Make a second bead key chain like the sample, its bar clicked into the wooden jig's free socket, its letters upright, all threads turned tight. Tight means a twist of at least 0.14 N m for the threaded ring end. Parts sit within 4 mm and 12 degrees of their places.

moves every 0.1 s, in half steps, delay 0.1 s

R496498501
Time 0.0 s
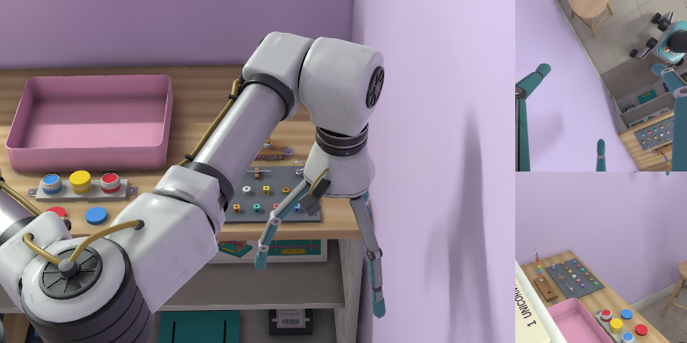C541 R530702445500600500448500585175t500404700i583548700m417548700e467643380

hold
hold
hold
R496496501
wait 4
R497498503
R493506514500506500500t500506500i495497500m505497500
R488518529500512500500t500512500i490494500m510494500
R480536554500524500500t500512500i490494500m510494500
R473554576500536500500t500511500i491495500m509495500
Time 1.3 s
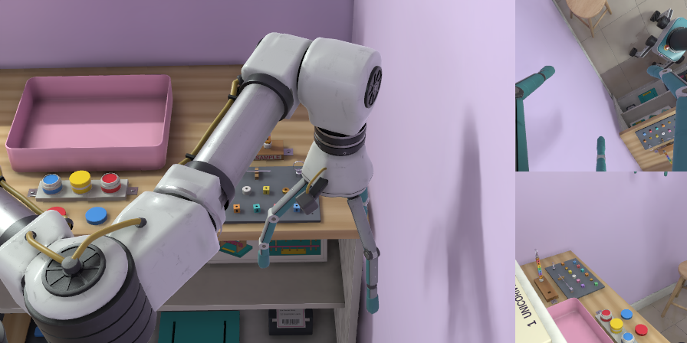C541 R530704448500600500451500587161t500413700i575543700m425543700e467643380

R466570599500546498500t500511500i490495500m510495500
R461580614500552498500t500511500i490495500m510495500
R459586623500556498500t500511500i491495500m509495500e551488560
R458588625502560500500t500511500i491494500m509494500
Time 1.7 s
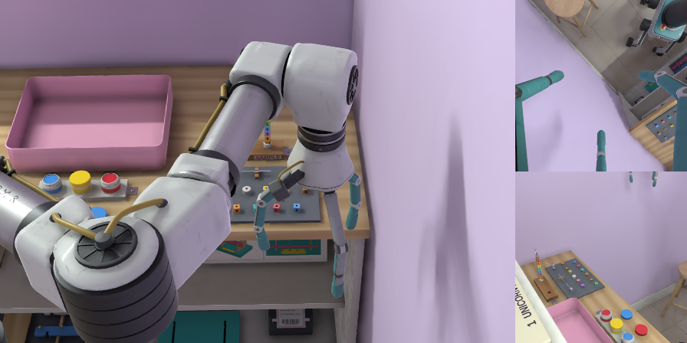C541 R525715462500600499474501596133t500427700i563537700m437537700e473642386

R460586625502562500500t500511500i491494500m509494500
R461586624502566500500t500511500i490494500m510494500
R467582623502568500500t500511500i490494500m510495500
R472580624502572500500t500511500i490494500m510494500
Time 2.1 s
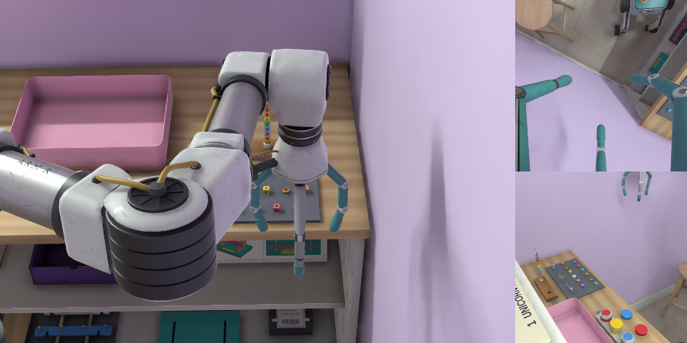C541 R520729482500600499507501600105t500442700i552530700m448530700e482640398

R476576623502574500500t500511500i490494500m510494500e554514606
R478576622502576500500t500512500i490494500m510494500e548516610
R478576622502574500500t500512500i490494500m510494500e543520613
R478578622502574500500t500512500i489494500m510494500
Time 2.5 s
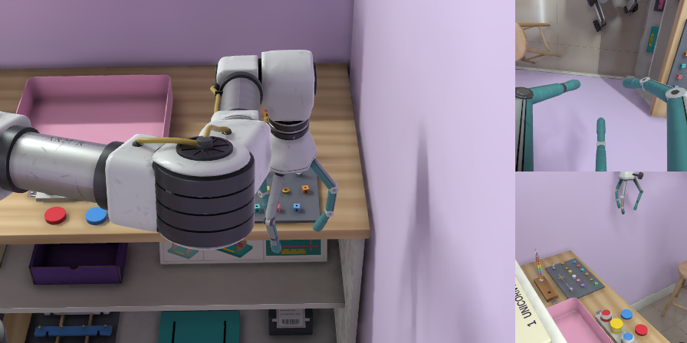C541 R516742501500600499545501589076t500457700i539522700m461522700e491642415

R475580621502572500500t500512500i489494500m511494500
R473584621501568498500t500513500i489494500m511494500
R471590622501564498500t500506500i490494500m511494500
R469596622501560498500t500506500i495497500m505497500e511562625
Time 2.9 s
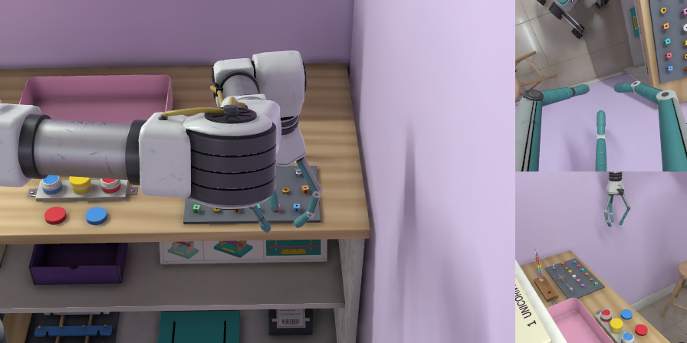C541 R513755520500600499576501565045t500473700i526515700m474515700e497647435

R470598624502558500500t500503499i498499499m502499499e502564631
R469598620502558500500t500508498i493496498m506496498
R469592614502554500500t500501500i498499500m502499500
R471584601501548498500
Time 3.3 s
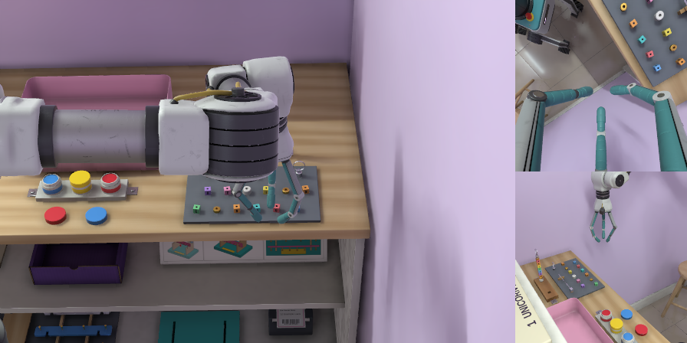C541 R509771540499600499592501538030t500480698i519511699m481511699e498657456

R478566579501538498500t500497501
R483546557501526498500i501501500
R489526533502516500500
hold
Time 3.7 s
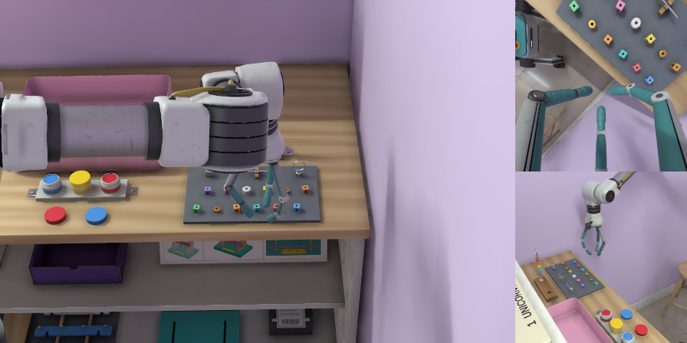C541 R506781552500600499598501519033t500477700i520511699m480511700e495666470

hold
hold
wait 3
R496496501
R496494501
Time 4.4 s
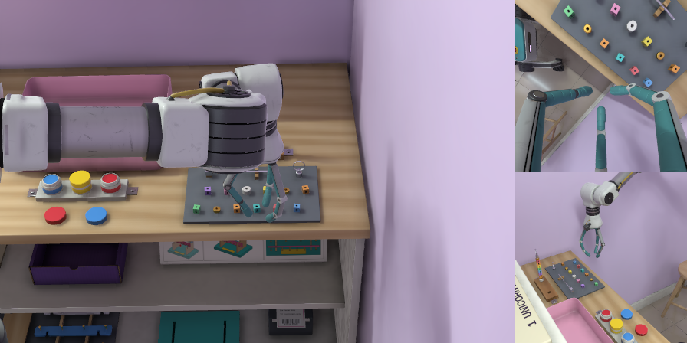C541 R505782553499600500599501517033t500477700i520512699m480511700e494668472

hold
hold
hold
hold
B501500504
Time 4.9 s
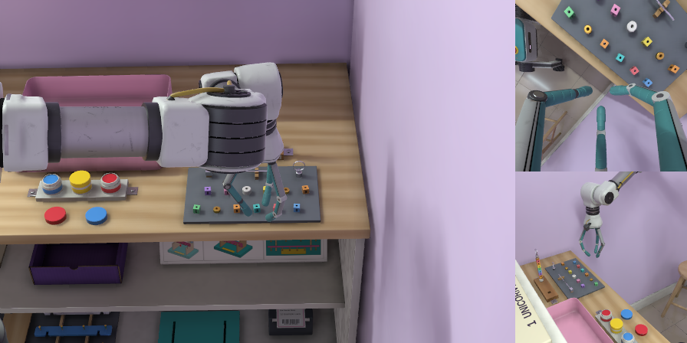C541 R505782553499600500599501517033t500477700i520512699m480511700e494668472

B503498516
B507497533
B510495550
B513495561
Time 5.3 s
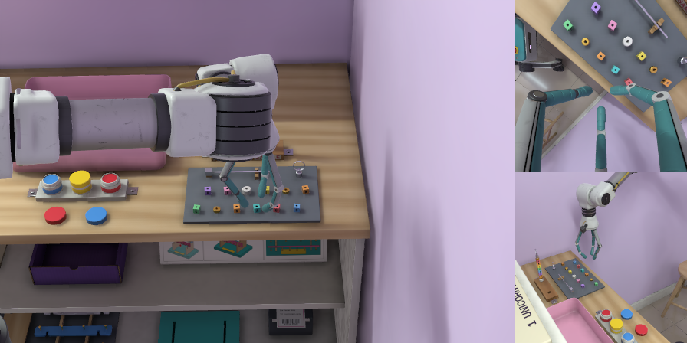C541 R503782562499600500597500523033t500477700i520512699m480511700e497668478

B514494567
B514494568
B512494563
B511495553
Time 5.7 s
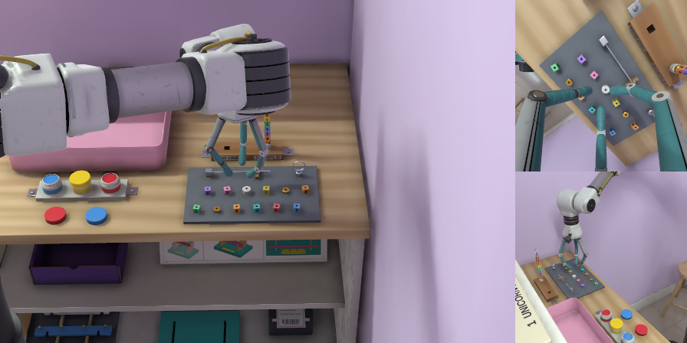C541 R493782587499600500591501541033t500477700i520512699m480511700e503668502

B508497538
B504499521
hold
hold
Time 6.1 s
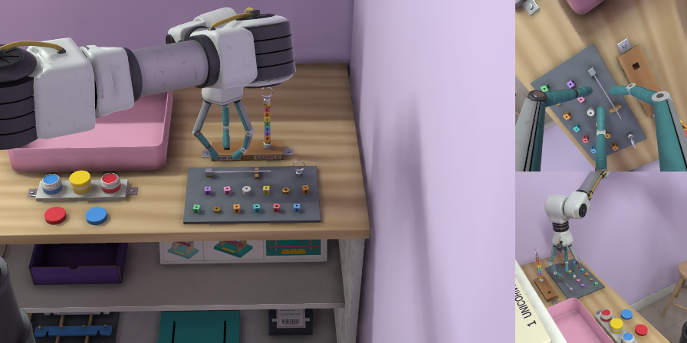C541 R486782599499600500587501550033t500477700i520512699m480511700e504668518

hold
hold
hold
hold
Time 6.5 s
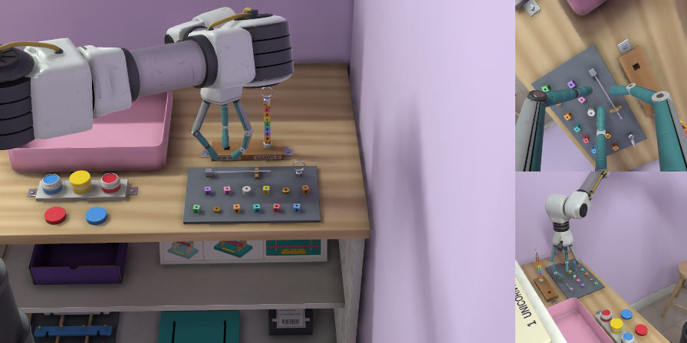C541 R486782598499600500587501550033t500477700i520512699m480511700e504668518

R498498500
R506506499500504500500
R514516500500510500500
R528532499500518498500
R538542499500524498500
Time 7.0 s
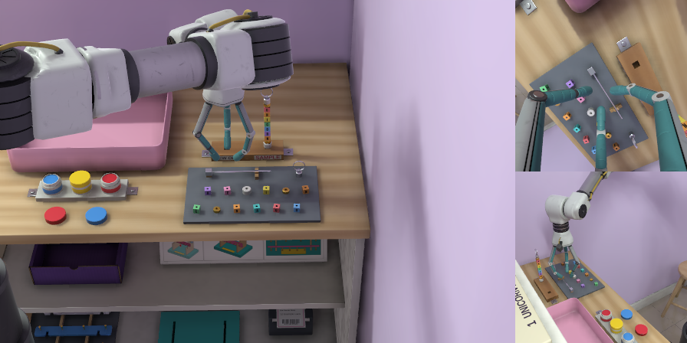C541 R487783598499600500588501548033t500477700i520512699m480511700e504668518

R538546499500524498500
R530542498500520498500
R518536500500514498500
R508532499
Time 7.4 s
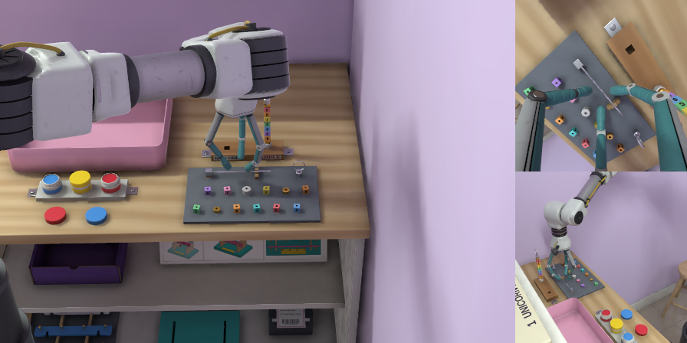C541 R494791598500600500593500536033t500477700i520512699m480511700e503673518

R502528500
R498526500
hold
hold
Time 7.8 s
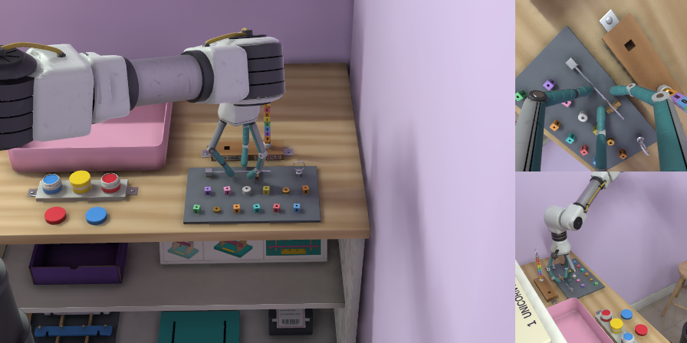C541 R494796598500600500594500534033t500477700i520512699m480511700e501676519

R498500500
hold
hold
Ri497498501m503498501
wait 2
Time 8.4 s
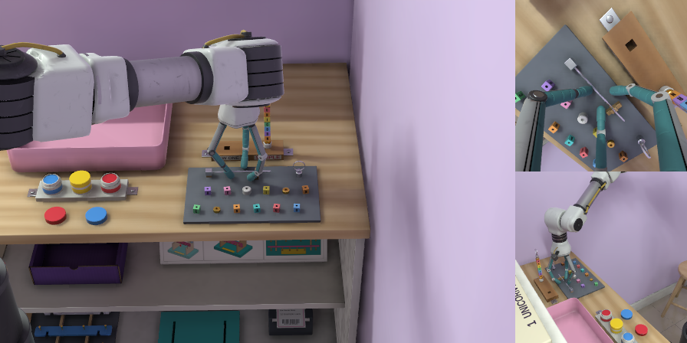C541 R494796598500600500594500534032t500477700i519511700m481511700e501677519

Ri497498501m504498501
Ri497498500m504498500
Ri496498500m504497500
Ri495497500m505497499
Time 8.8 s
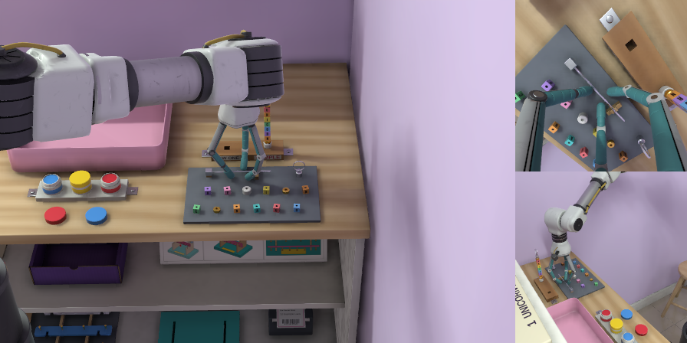C541 R494796598500600500594500534025t500477700i515509701m486508701e501677519

Rm505497499
Ri495497499m505497499
Ri494497499m505497499
Ri495497499
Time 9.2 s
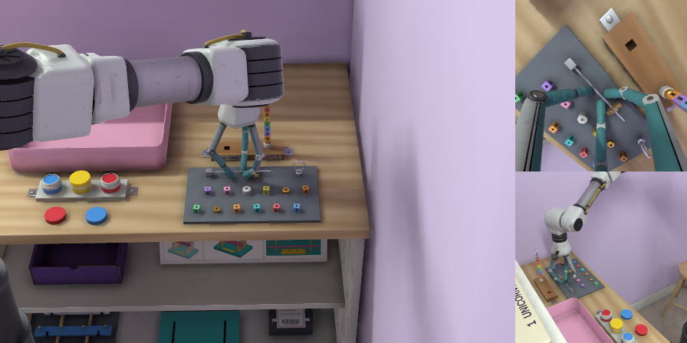C541 R495796598500600500594500534016t500477700i509505700m492505700e501677519

hold
Ri497498499m502500500
Ri496498499m503500500
Ri495498498m504500500
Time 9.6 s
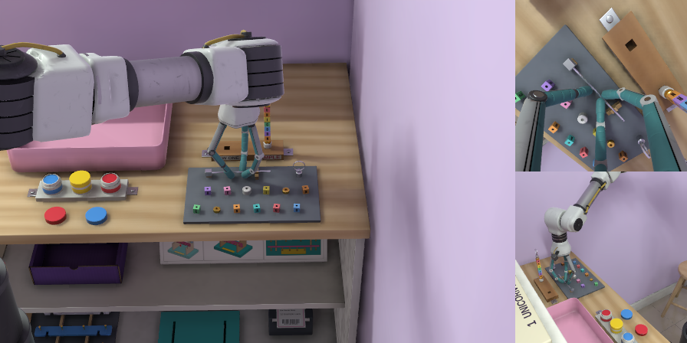C541 R495796598500600500594500534013t500477700i507504700m493503700e501677519

R496486500i494498498m505500499
R492474499m506501498e506482501
R486454500e513468493
R478442499e515462494
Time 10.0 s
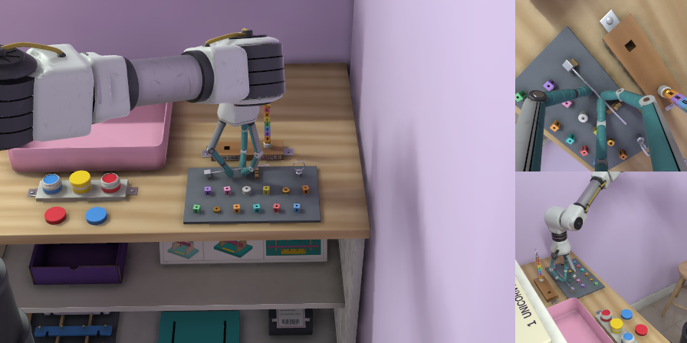C541 R494794598501600500594500534009t500477700i503502699m497504699e501676519

R464436498i502501501m498499500e515462492
R456438499e511466495
R448446500e506472499
R446456500i500501500e504476500
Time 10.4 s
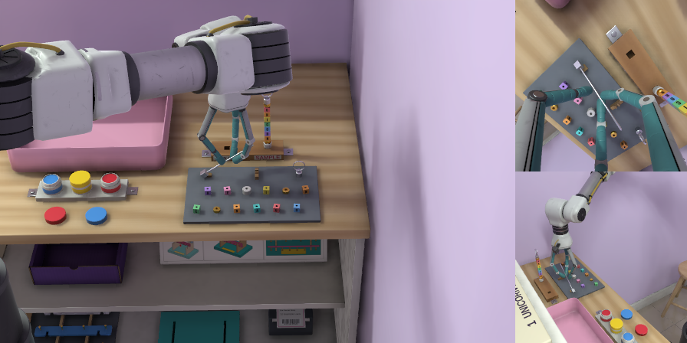C541 R489785598501600500594499534011t500477700i505503700m494503699e504670518

R450468500
R454478501
R460484499
R466490500
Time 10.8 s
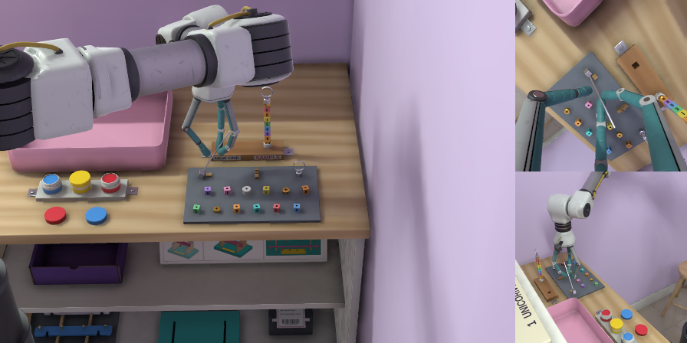C541 R482780598501600500594499534011t500477700i505503700m494503699e504667519

R476492499
hold
hold
hold
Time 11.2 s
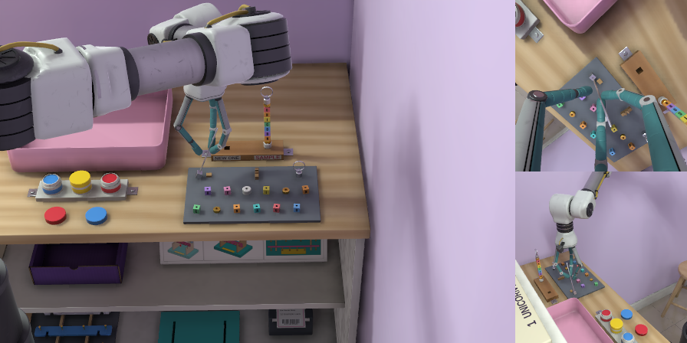C541 R478780598501600500594500534011t500477700i505503700m494503699e503667519

hold
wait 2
R496498502
hold
hold
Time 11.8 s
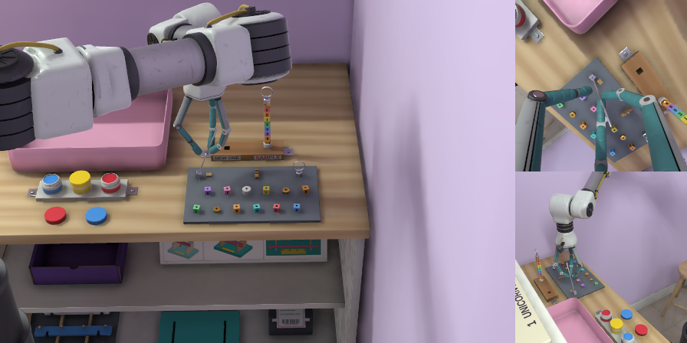C541 R478779598500600500594500534011t500477700i505503700m494503699e503667519

R496498500
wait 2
Rt500503501
hold
Rt500503501
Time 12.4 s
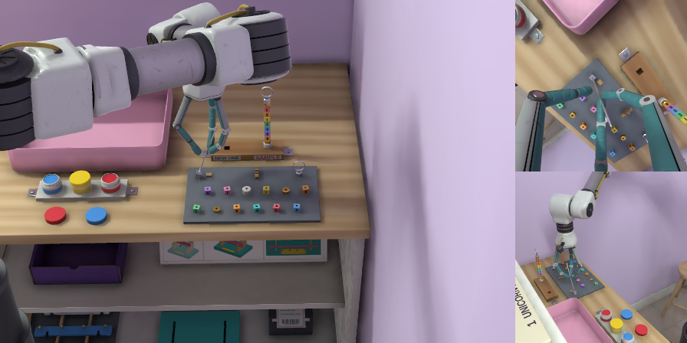C541 R478780598500600500594500534011t500477700i505503700m494503699e503667520

Rt500505500
Rt500505500
Rt500506499
Rt500506499
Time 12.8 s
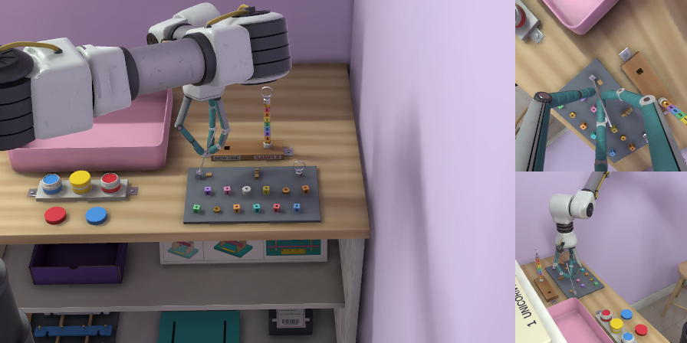C541 R478780598500600500594500534007t500483700i505503700m494503699e503667520

Rt500504499
hold
hold
R488498499
R478496497
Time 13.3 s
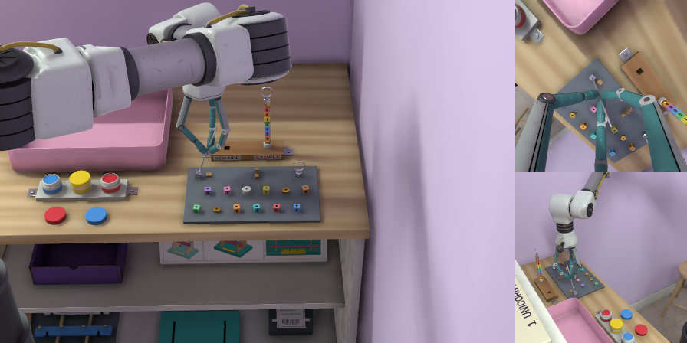C541 R478780598500600500594500534003t500489699i505503700m494503699e503667520

R470496496
R466496496
R466496496
R468496496
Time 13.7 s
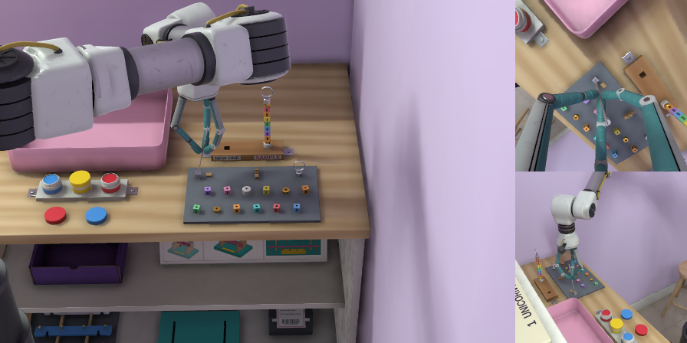C541 R475779598501600500594500534003t500489699i505503700m494503699e503667520

hold
hold
R494498499
hold
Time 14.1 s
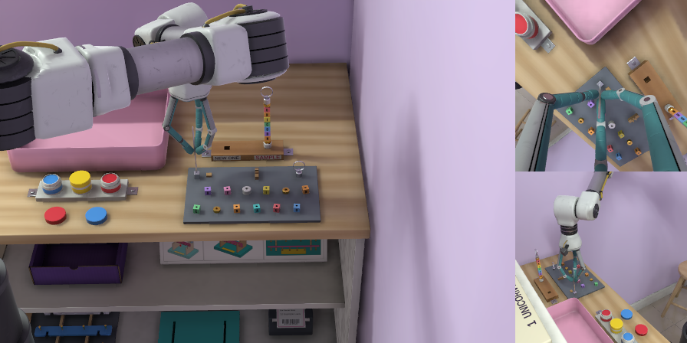C541 R471779598501600500594500534004t500489699i506503700m494503699e502667521

hold
Rt500505500i496498500m504498500
hold
Rt500505500
Rt500503499i495496497m504498498
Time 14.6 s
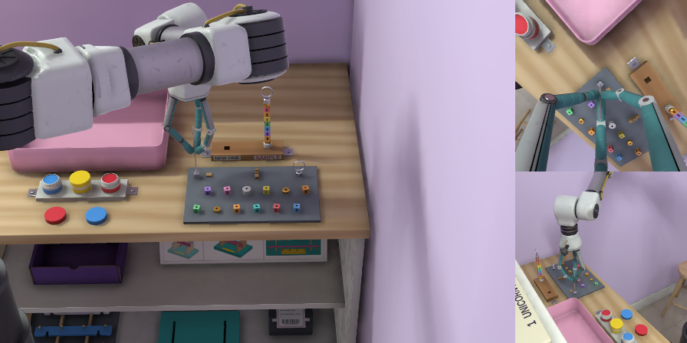C541 R471779598500600500594500534000t500491700i504503701m496502700e502667521

Rt500505497i492494495m507496496
hold
R500492502i494495497m506496497
R501482506m505496498
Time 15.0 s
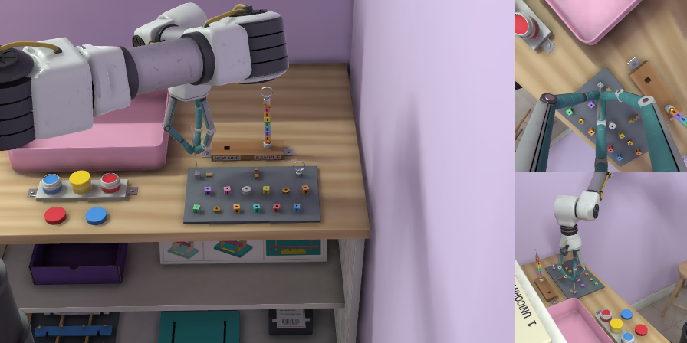C541 R471779598500600500594500534000t500491699i503502699m497502699e502667521

R508474517500502500500
R518472532500504500500e492486513
R530476550500508500500e483490526
R539484563500510500500e474496535
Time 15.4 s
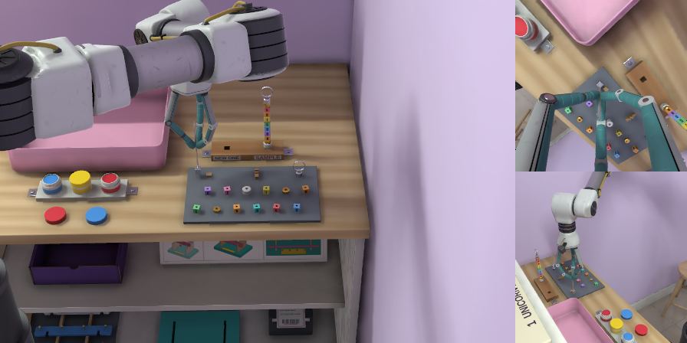C541 R472776600500600500594500533000t500491699i503502699m497502699e502666521

R542492567500510500500
R541496565502510500500i495495498m505495498
R536498557
R527500545
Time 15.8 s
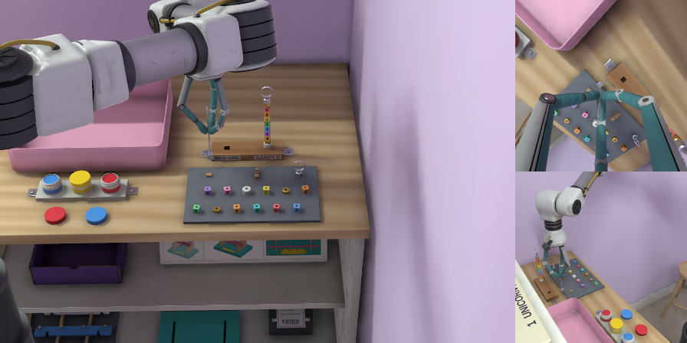C541 R479775610500600499596500528000t500491699i503502699m497502699e498666527

R519502530500502498500
hold
hold
hold
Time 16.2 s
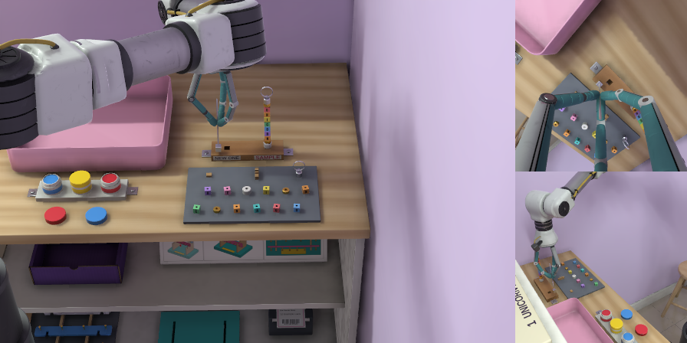C541 R483775616500600500596500526000t500491699i503502700m497501699e494668531

hold
R502498504
R505500509
R512502514i495494497
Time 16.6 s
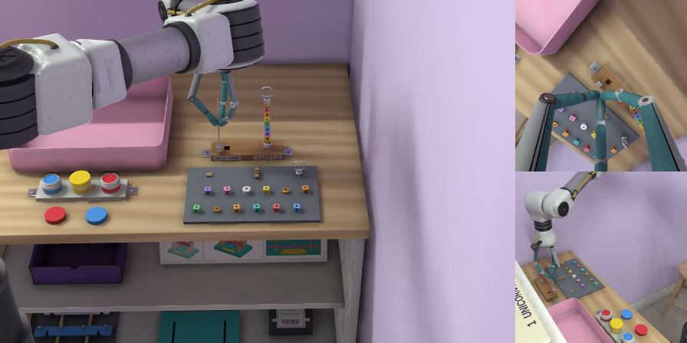C541 R483775616500600500597500526000t500491699i503502700m497501699e494668531

R516502518
R516502518500502500500
R514500516
hold
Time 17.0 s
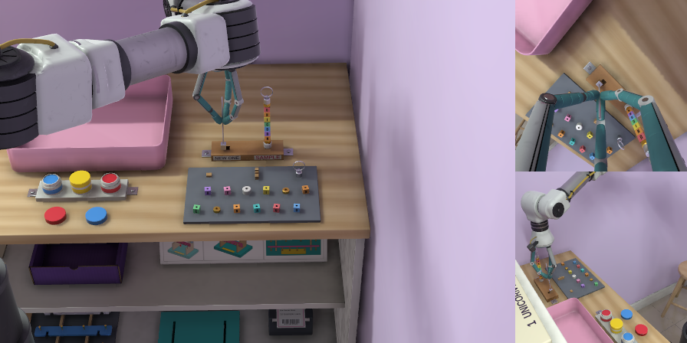C541 R486776619500600500597500526000t500491699i504502699m497501699e492669533

hold
hold
R498498500
hold
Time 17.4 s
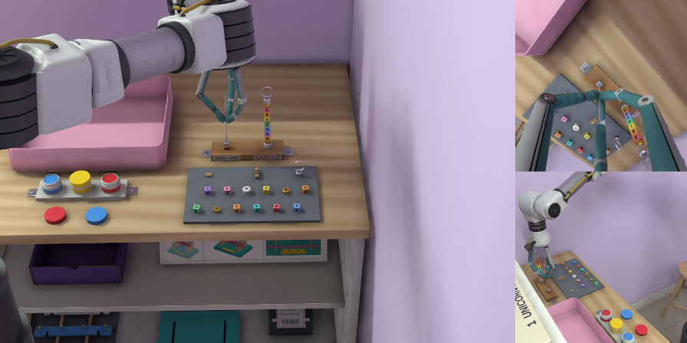C541 R487776620500600500597500525000t500491699i504502699m497501699e491670534

Ri496495498m504496498
hold
R498498498500502500500
R498498498500504500500
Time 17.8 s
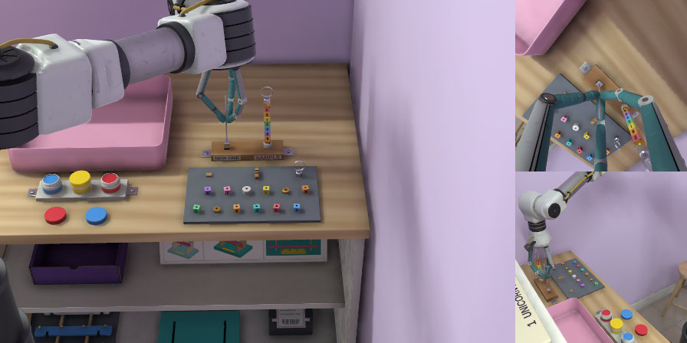C541 R487776620500600500597500525000t500491699i504502700m496501699e491670534

R498500496500506500500
R498500496500506500500
R498500498
R498502498
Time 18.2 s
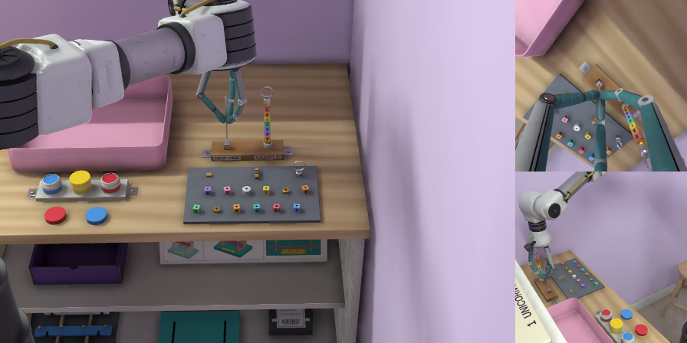C541 R487777620500600500597500523000t500491699i504502700m496501699e491670534

R498504500
R496506500
R494508499
R492510499
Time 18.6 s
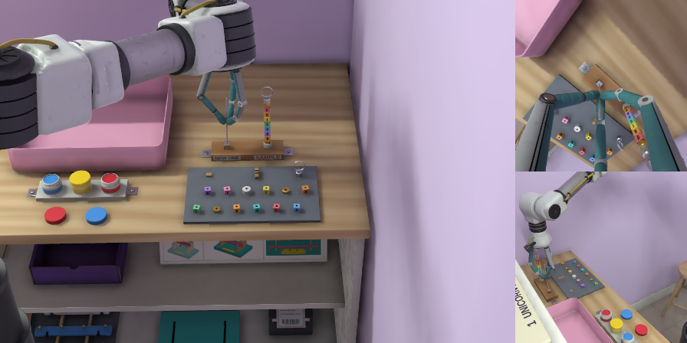C541 R487777620500600500598500522000t500491699i504502700m496501699e491671534

hold
hold
hold
hold
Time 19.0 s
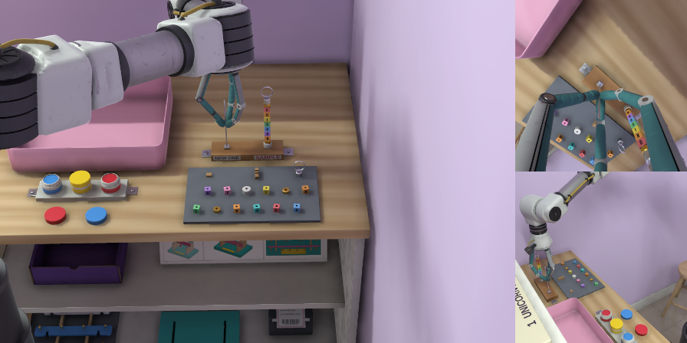C541 R487779620500600500598500522000t500491699i504502700m496501699e490672534

R496508500e493502505
R494518499
R494528499
R492536497
R492542497
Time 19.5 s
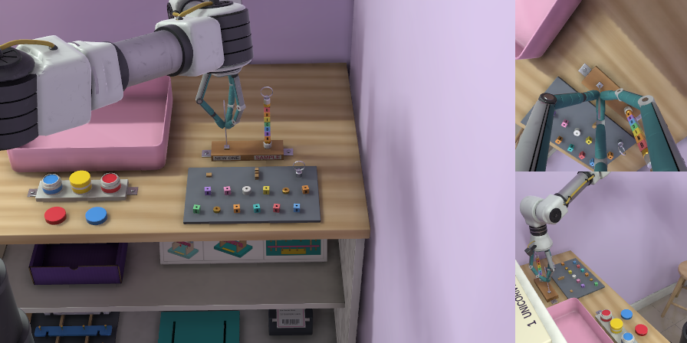C541 R487781620500600500598500522000t500491699i504502699m497501699e489672535

R494544497
R494540499t500504499i493496497m506499498
R494538501
R494536501
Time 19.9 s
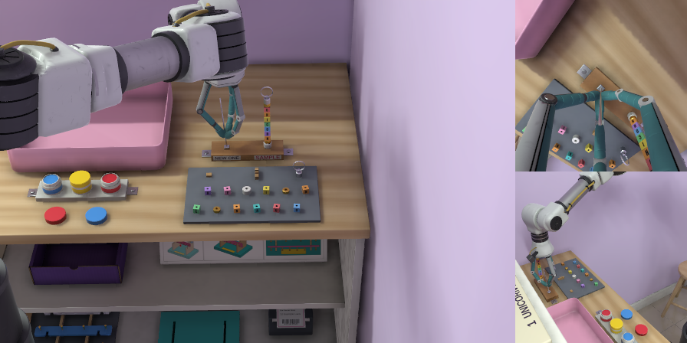C541 R486787619500600500598500522000t500493698i503502699m496500699e487676535

R494534501
R496528500
R496526500i496494498m505499498
R496522500i498493499m507500498
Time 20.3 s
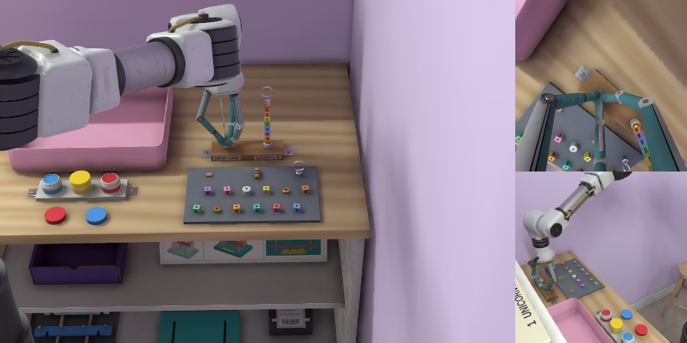C541 R486793619500600500598500522000t500493698i500504698m496499699e484680536

R496520502i497494498
R494524499i497494498
R496526502
R496514502
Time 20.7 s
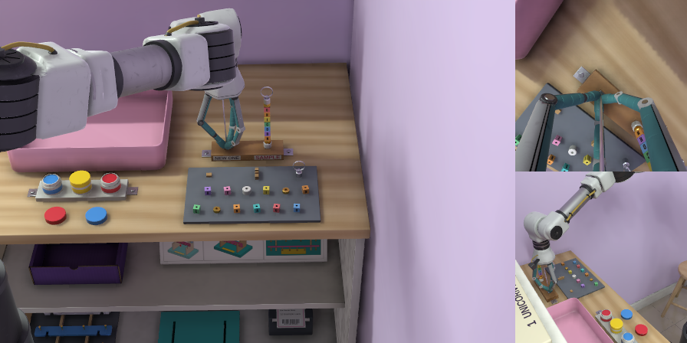C541 R486794619500600500598500522000t500493698i498503698m496498698e483682537

R496502502e500494502
R496488502
R494474501
R494464501
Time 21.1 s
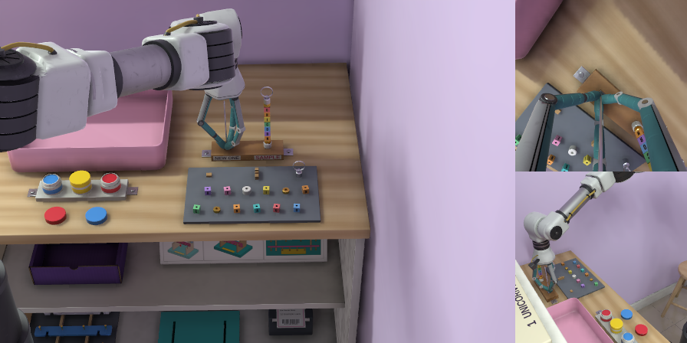C541 R486794619500600500598500522000t500493698i498503698m496498698e483681537

R494456501
R496462502m507499497
hold
R496484503
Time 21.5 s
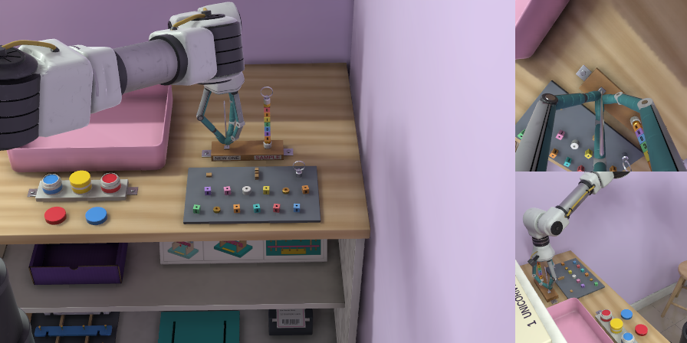C541 R486790619500600499598500522000t500493698i498504698m496499699e486678536

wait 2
R496492503t500502500i499497500m503500499
Rt500499500i500500501m500501500
R498476500i501501500m499501500
R505458493502498500500t500498500i502500500m499501500
